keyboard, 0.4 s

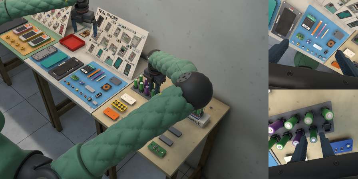R 104 1007 1004, 0 100 0, 74 0 -68, 30. L -262 787 1217, 0 100 0, 93 0 -37, 110. Camera 1882, 0 71 70, 100 0 0

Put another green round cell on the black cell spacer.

R> f1 w1 x20
